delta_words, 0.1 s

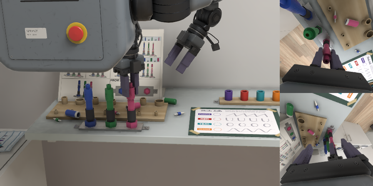R 105 422 1488, -58 79 -19, 32 0 -95, 94. L -51 487 1411, 0 100 0, 78 0 62, 27. Base. Camera 621, -1 33 94, 100 4 0

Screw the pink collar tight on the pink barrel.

R right 0 L left 1 down 1 near 1 cw 29 close 8 B500500500
